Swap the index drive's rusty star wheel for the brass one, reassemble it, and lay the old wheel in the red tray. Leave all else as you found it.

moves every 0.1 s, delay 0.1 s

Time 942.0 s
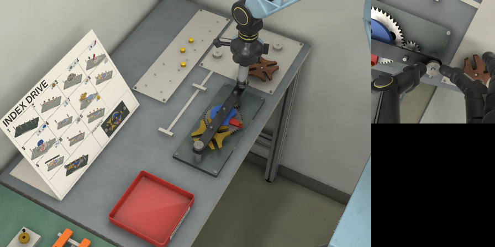C551 R546823560501600501527498596022t500476676i530595676m500521678r470594676e601673496

R498499499500525500500
R498499499500526500500e494501496
R498499499500526500500
R499499499500526500500
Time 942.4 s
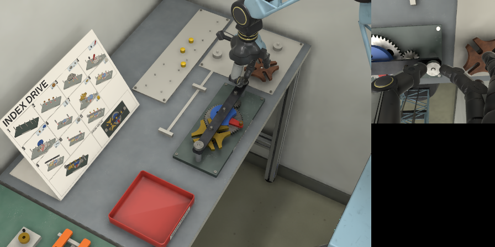C551 R546823560501600502562498579022t500477676i530595676m500522678r470594676e597673493

R499499499500526500500
R499499499500526499500
R500500500500497500500
hold
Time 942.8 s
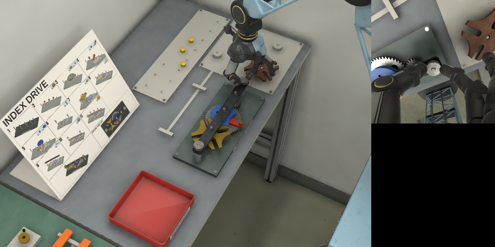C551 R546823560502600501587498549022t500477676i530595676m500523679r470594676e594673491

hold
hold
hold
R500499499500497500500t500510496m500482493
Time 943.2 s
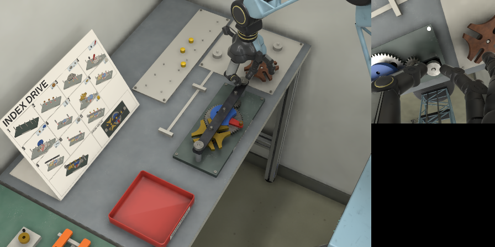C551 R546823560501600501581498559022t500477675i530595676m500522679r470594676e595673492

R499498499500494499500t500504499m500493498
R499498499500488499500t500499500m500501500
R499498499500481500500
R500498500500469500500t500499500
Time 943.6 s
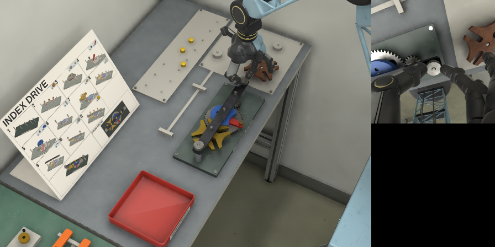C551 R546822560502600501575498566024t500477676i530595676m500524679r470594676e595673492

R501498500500459500500t500498500m500500499
R500499500499454500500t500496500m500502500
R501500500499454500500t500493500i500509496m500506499r500509496e518500513
R501500500499454500500i500519490m500504499r500517491
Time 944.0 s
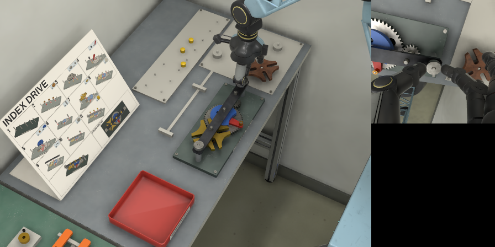C551 R546821560501600502518498598028t500474676i530595676m500526679r470594676e602673496

R501500500499454501500i500520488r500520488
R500500500499453501500i500516489r500516489
R500500500500453500500i500512490r500514490
R500500500500454500500i500509493r500510492
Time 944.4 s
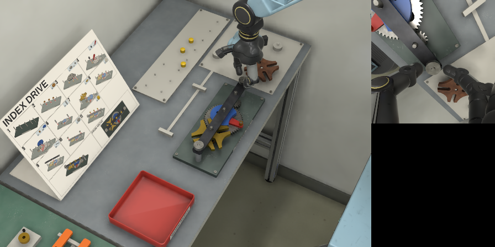C551 R546821560499600502457498590037t500469676i530615665m500529678r470614665e608673500

R500500499499454500500i500506495r500506495e518504515
R501501500499454500500
R501502501499454501500r500504496
R499502500500463501500
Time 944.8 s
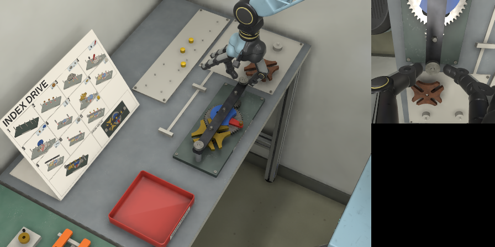C551 R546821560499600501408498540037t500469676i530624657m500529678r470621660e615675506

R500501501500482500500
Rr500503497
R500500500500500500500
hold
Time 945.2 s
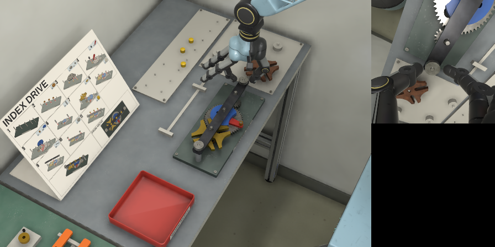C551 R546822560498600500400498507037t500469676i530624657m500529678r470621660e618676509

Rr500503497
R500502499t500503500m500498500r500504496
R500505499t500504500m500496500
R500506500t500504500
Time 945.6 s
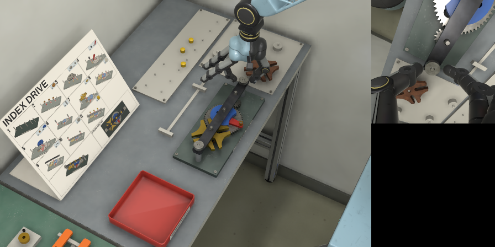C551 R546822560498600500400498507036t500469676i530624657m500529678r470620661e618676509

Rt500504500m500496500
R500501500t500504500m500496500
Rt500499500m500496500
R500500500500503500500t500499500m500496500
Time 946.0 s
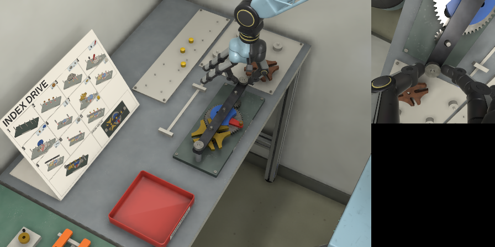C551 R546824560498600500400498507027t500474676i530624657m500524678r470620661e617677510

R500500500500508500500m500499500
R500500500500511500500t500507498i500498502m500491497r500503497
R500500500500513500500t500514495i500494505m500481492r500499500
R500500500500513500500t500520493i500493506m500472488r500496503
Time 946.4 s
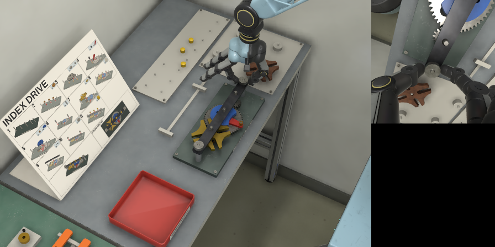C551 R546824560498600500401498517025t500473676i530624657m500522678r470620661e616676509

R500499500500513500500i500492506m500474488r500495504
R500499500500513500500i500492506r500496503
R500499500500514500500i500492506r500497502
R500500500500498500500i500492505
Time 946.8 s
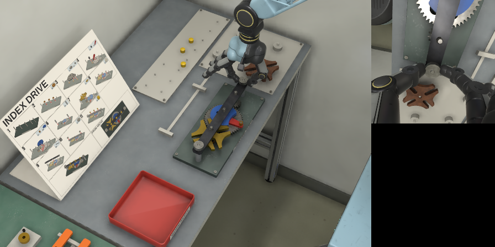C551 R546824560498600501408498538023t500475675i530614665m500521677r470610669e614676507

Ri500492505r500499500
Ri500492505m500474489r500501499
Ri500492505
Ri500492504
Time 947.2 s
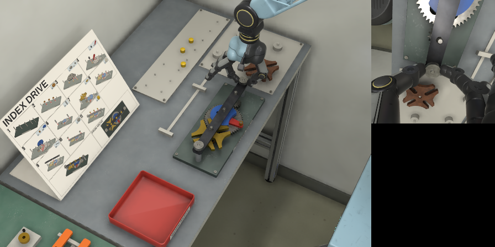C551 R546824560498600500406498534022t500475675i530605671m500520677r470604673e614676508

Rt500514495i500496502m500480492r500504498
R500499500t500505499i500502499m500493498r500501499
R500498500t500499500i500505497m500500501r500501500
Rm500501500r500499501
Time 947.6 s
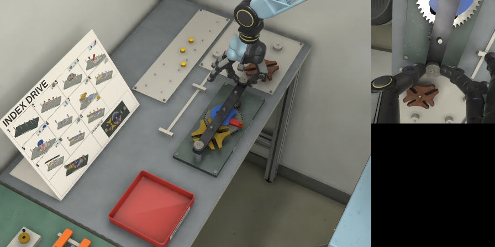C551 R546824560498600500406498534024t500475676i530600674m500521677r470605672e614676508

Rt500499499r500497502
Rm500500499r500499501
Rt500497500i500504498m500503500r500502498
Rt500493500i500509495m500508500r500509494
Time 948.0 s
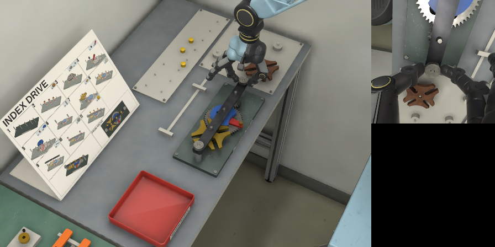C551 R546824560498600500406498534027t500473675i530603672m500523678r470603673e614676507

R500497500t500489500i500514491m500512500r500512492
R500488500t500492500i500514490m500509500r500518487
R500478499t500496500i500511491
R500473499i500507494r500509492
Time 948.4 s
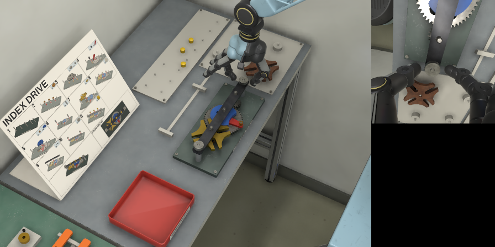C551 R546820560498600501406498534047t500464675i530618662m500534678r470616664e616674505

R500475500i500505496r500505495
R500485501r500505496
R500495500r500505496
hold
